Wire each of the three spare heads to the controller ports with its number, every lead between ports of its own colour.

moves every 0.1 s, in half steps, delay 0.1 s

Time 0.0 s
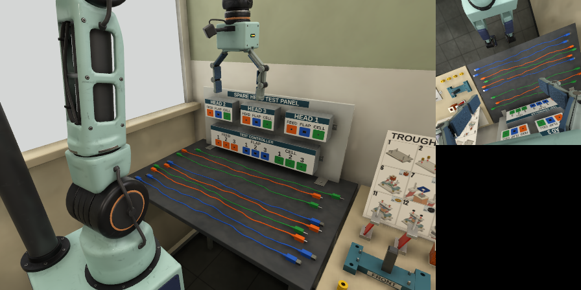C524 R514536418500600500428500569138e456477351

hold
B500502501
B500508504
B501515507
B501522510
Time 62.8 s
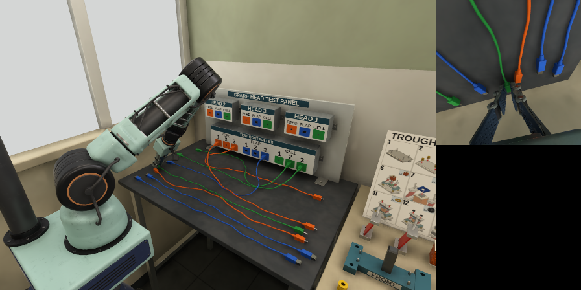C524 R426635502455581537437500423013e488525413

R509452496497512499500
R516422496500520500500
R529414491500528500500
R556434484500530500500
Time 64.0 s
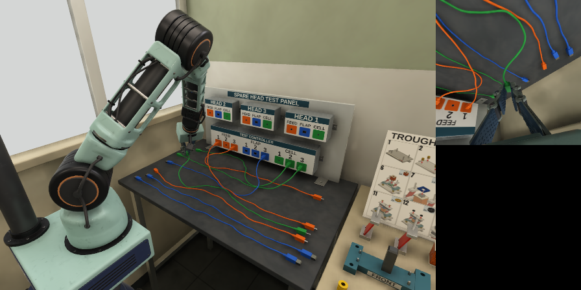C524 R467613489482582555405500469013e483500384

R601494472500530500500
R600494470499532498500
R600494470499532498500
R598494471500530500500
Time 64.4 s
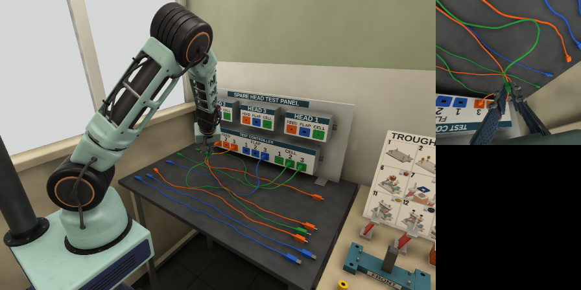C524 R489612482495582557400499492013e483498376

R600494470500530500500
R602494470499532498500
R600492470499532498500
R600494470499532498500
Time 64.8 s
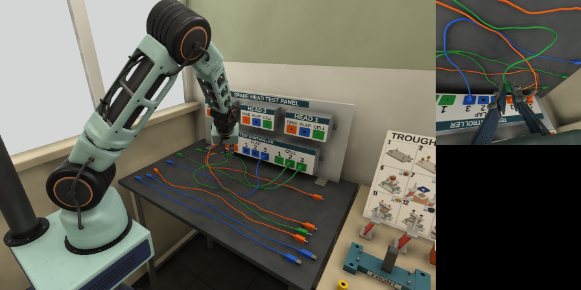C524 R511611476508582557401499515013e482496373

R601496472500530500500
R602500476500530500500
R602508480499532498500
R595522496499532498500
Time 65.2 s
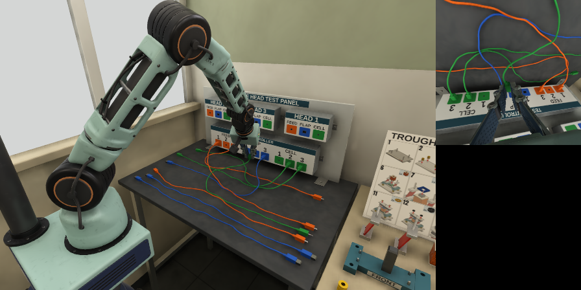C524 R534610469521582554407499538013e483497374

R589536512499530498500
R569544522499526498500
R548542528501522497500
R531534524499516498500
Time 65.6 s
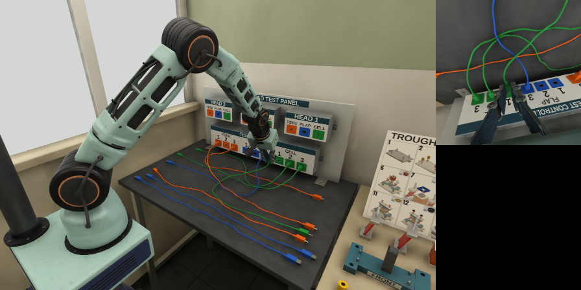C524 R553617470532582547418499557013e486503386

R521524520500508500500
R509512511500504500500
hold
hold
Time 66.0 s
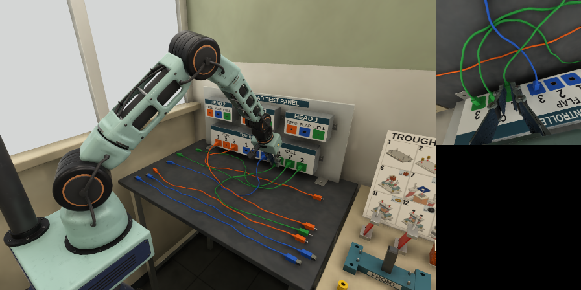C524 R559622474536582544423500563013e487508394

hold
R502498506502498499500
R506496510
R510496513
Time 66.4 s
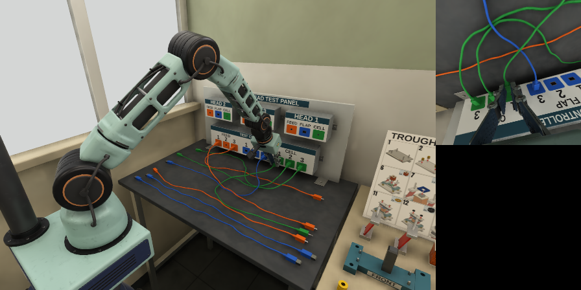C524 R559622475536582545422500563013e487508394

R510498515
R508500510
hold
R503502503
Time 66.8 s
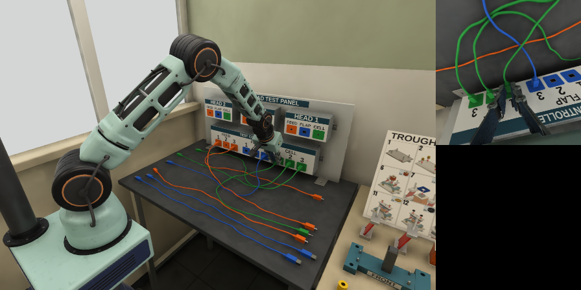C524 R560621477536581545422500563013e488509395

hold
hold
R507502508
R513504516
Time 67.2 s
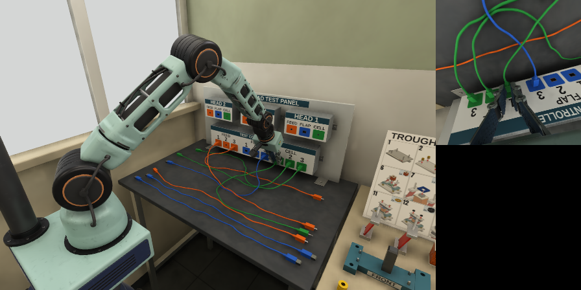C524 R561621477536581545422500563013e488510395

R517504521
R520504522
R517504521
hold
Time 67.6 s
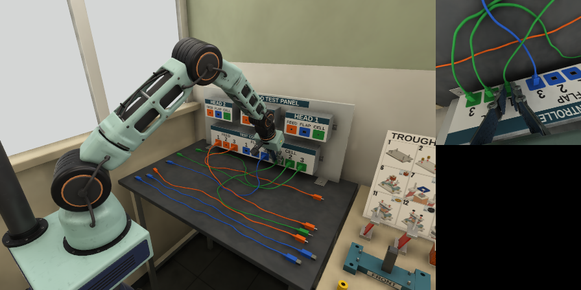C524 R562621479535582544422499563013e489512397

R511504511
R503504501
R500502500503500497500
R500502500
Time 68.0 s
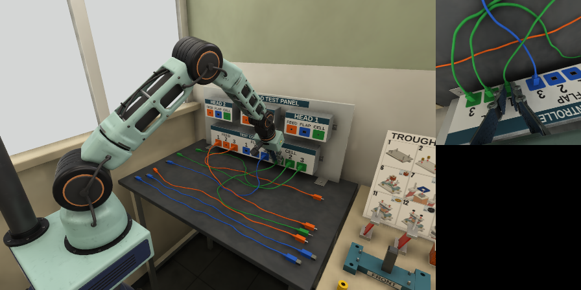C524 R562621479536582545422500563013e488511396

hold
hold
R501502502500500500510
R500502500500500500509
hold
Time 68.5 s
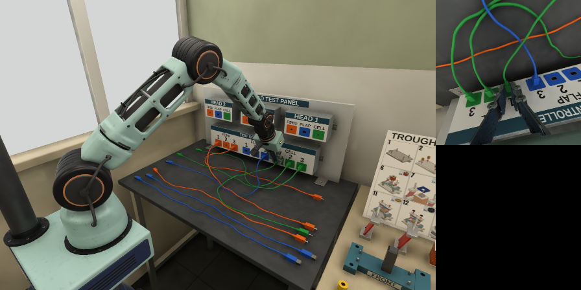C524 R562621479536582545422500563015e488511396

hold
R496492491500504500500
R487480477500510500500
R479468463500518500500
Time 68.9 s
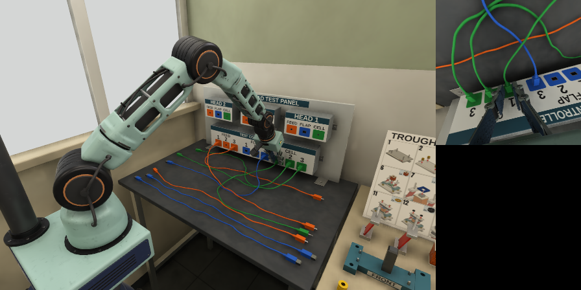C524 R561621478537582545423500564022e487510396

R474462452500528500500
R476462441498536501500
R477470434498538501500
R486482428498538501500
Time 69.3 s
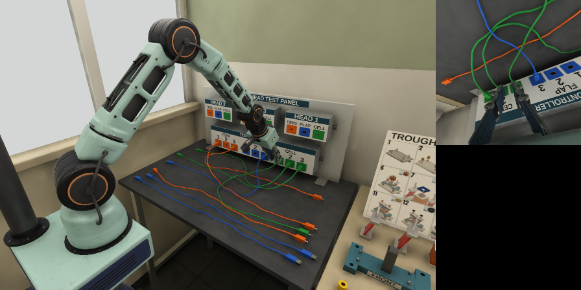C524 R556613468545581537437500577022e473499399

R493492423498538501500
R498500421498538501500
R501504422498536501500
R503508421498536501500
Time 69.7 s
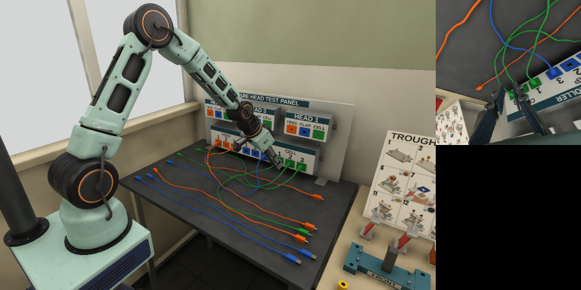C524 R554610451553581523461499592022e459494404

R505510421498538501500
R503510423497538499500
R503510423497538499500
R503510421498536501500
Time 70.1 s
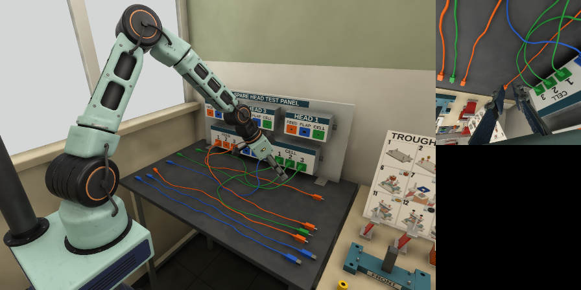C524 R554612434557582508488499599022e452495410

R505510422498536501500
R505512421498538501500
R504510425500536500500e500518522
R503510423500536500500e505518517
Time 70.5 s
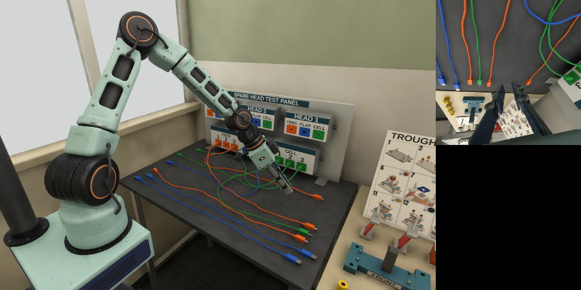C524 R555614417557582491516499599022e449498416

R505510421498538501500e506522521
R503514421498538501500
R502516426498536501500
R502524435498534501500
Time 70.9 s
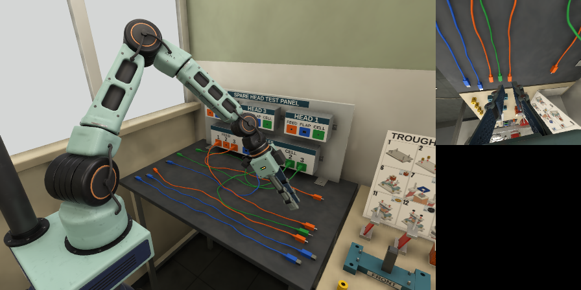C524 R556616400552582476543499590022e452502420

R502530452499528498500
R500532468500520500500
R500528478500512500500
R500520489500506500500
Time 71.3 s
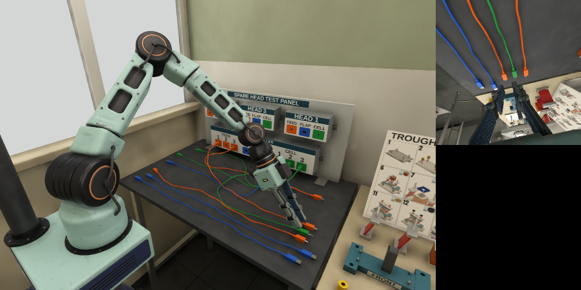C524 R556622388546582466561499579022e456509424

hold
R500500500
hold
hold
R502516499
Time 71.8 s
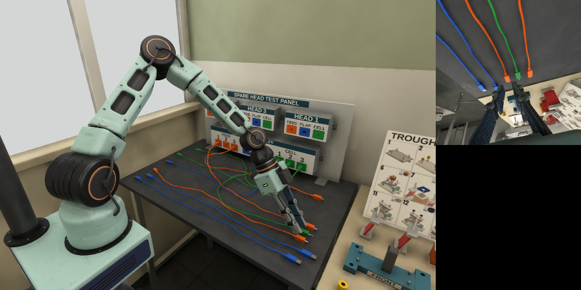C524 R556625387545582464563499578022e458511425

R503532497498502501500
R503538497
R502534499
R501526497
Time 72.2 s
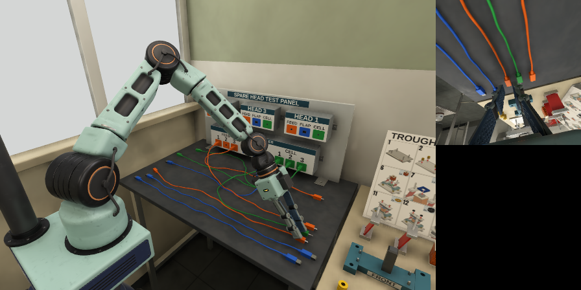C524 R556631387544582463564501577022e461515427

R501518497
R500510500
hold
hold
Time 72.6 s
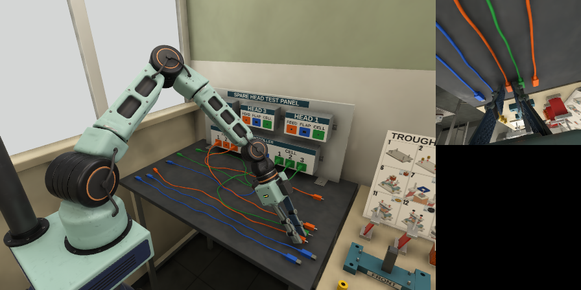C524 R557634386544582463564500577022e462518428

R500504500
R500502500500500500490
R500504500500500500490
R500504500498500501490
R499502498499500503486
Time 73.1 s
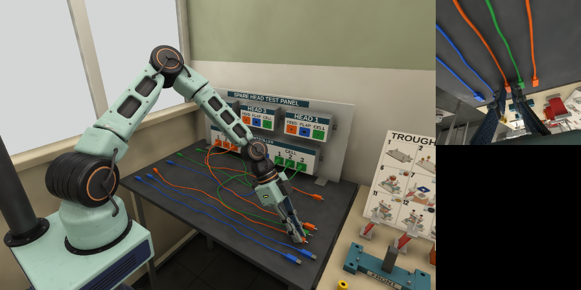C524 R557634386545582463564500577014e462518428

hold
R497504499500500500500
hold
hold
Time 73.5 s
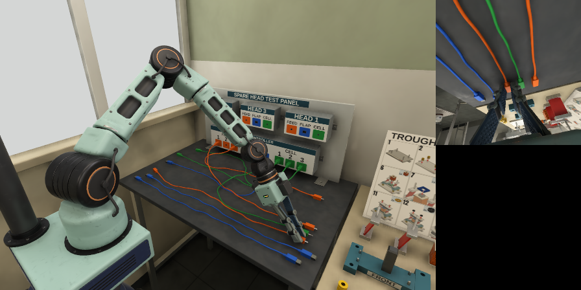C524 R557634386545581463563500577013e462518428

R498476501501494502500
R496448506501488502500
R493422516500482500500
R486414529500476500500
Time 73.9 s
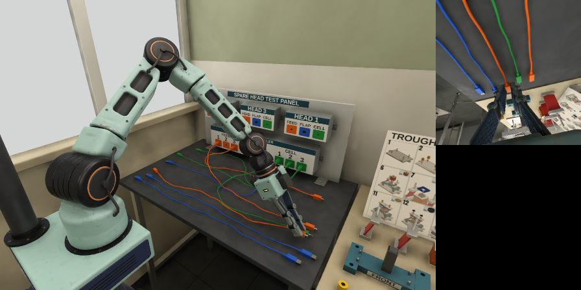C524 R556627387546582466559500581013e460513425

R472434554500472500500
R461462574498470501500
R456484589497470499500
R453494592500472500500
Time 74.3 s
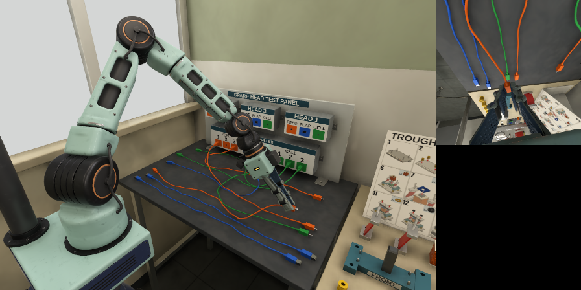C524 R549614400553582477540500592013e447500419

R451498593500472500500
R453496592500472500500
R452496590501470502500
R451496591501470502500
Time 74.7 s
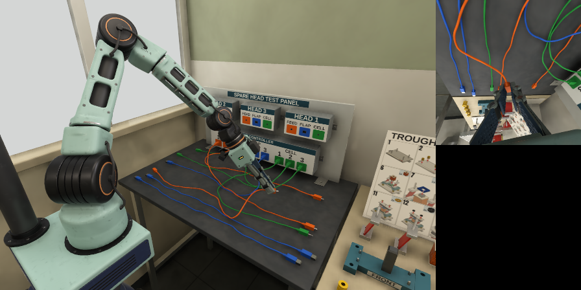C524 R539613421557581488519501598013e435498420

R452498590500472500500
R453498592500472500500
R451498593503470501500
R452496590503470501500
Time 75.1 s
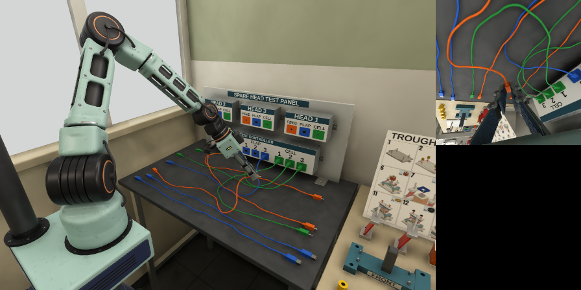C524 R528613442558582501497501600013e426497419

R453496592500470500500
R451496593500472500500
R451496593500472500500
R453496592503470501500
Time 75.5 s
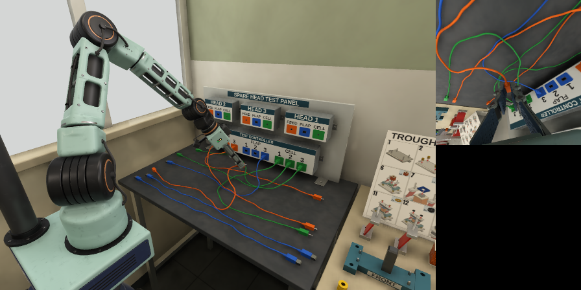C524 R518612462556582514475501597013e422496418

R451496593503470501500
R452496590500472500500
R452496590500472500500
R453498592503470501500
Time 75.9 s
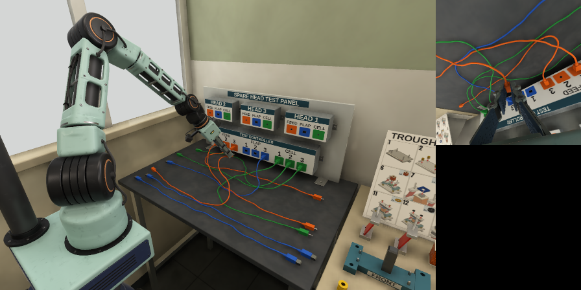C524 R507611483552582526454501589013e421497419

R456500593503470501500
R462506593501470502500
R478520595500470500500
R494534593502472499500
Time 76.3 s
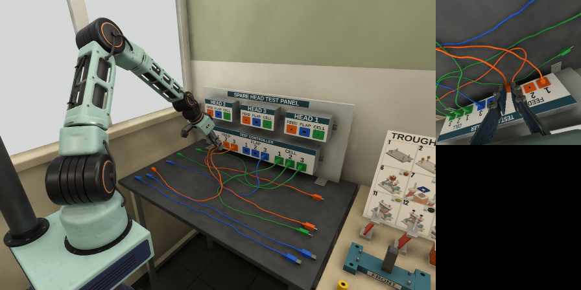C524 R498612503544582536436501577013e424499422

R509538576503476501500
R519534557503480501500
R519526537503486501500
R516520524503492501500
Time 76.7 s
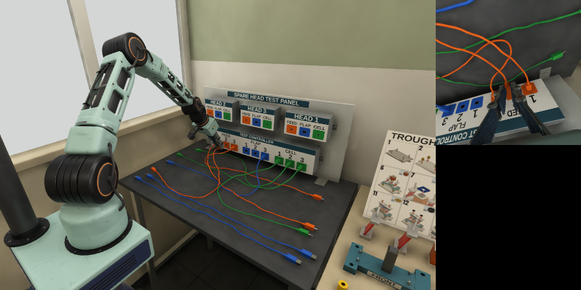C524 R500620519538582543424501565013e436507429

R509510511
R503502503500498500500
hold
hold
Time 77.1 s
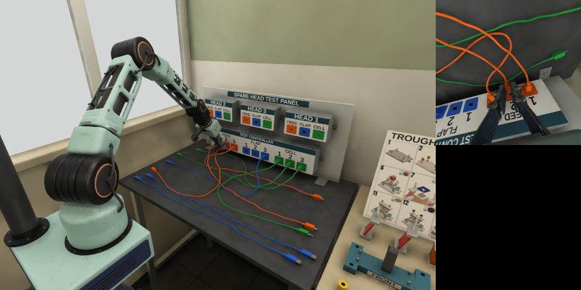C524 R502621521536582545422500563013e441510430

R503498503
R507496508502500499500
R512498513
R512500513
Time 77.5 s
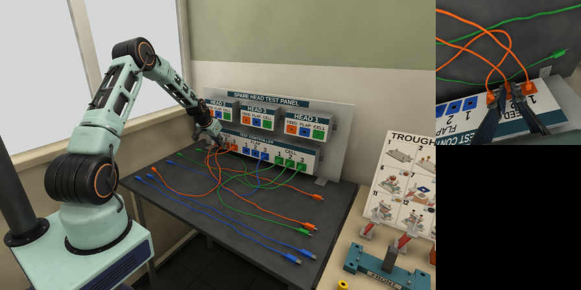C524 R503621522536581546422500562013e441510430

R506500509
hold
hold
R507500506
R512500513
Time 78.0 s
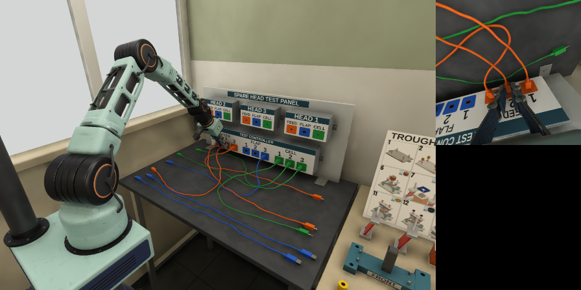C524 R504621524536581546422500562013e442511431

R516500517
R517500521
R516500519
hold
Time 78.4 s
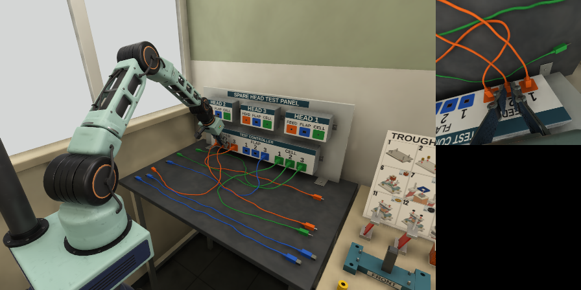C524 R505621525535582545422500562013e444513432

R507502508
R499502498
R499500496
R499500496
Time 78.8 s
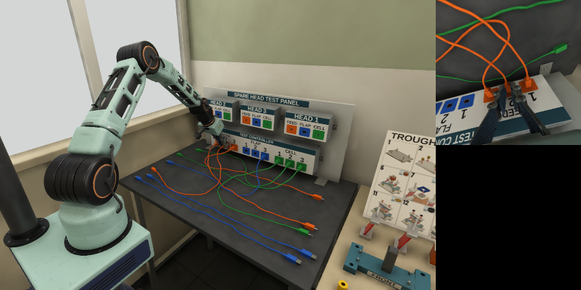C524 R505621525536581546422500562013e443512431

hold
hold
R499500496500502500512
hold
hold
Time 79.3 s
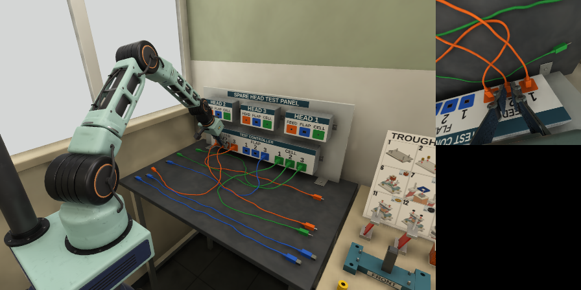C524 R505621525537581546422500563016e443512432

hold
R493494494498496501500
R482480481500488500500
R470466469500480500500
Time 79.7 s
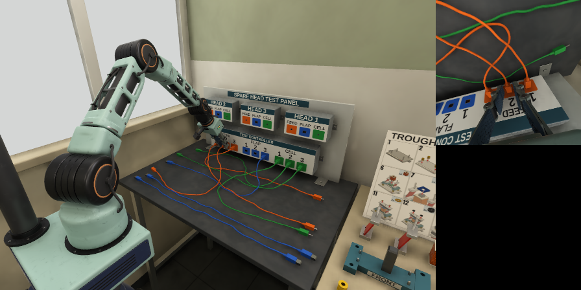C524 R504620523535581546421500561025e443511431

R460458460500472500500
R451460459500466500500
R444466458498462501500
R440478459498462501500
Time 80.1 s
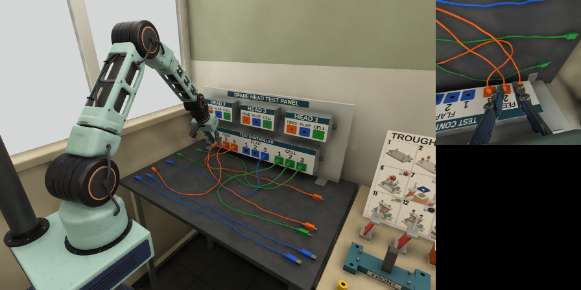C524 R494612515525581553409500542025e448500418

R437490461500462500500
R431500463501462502500
R429504464499462503500
R430508466498464501500
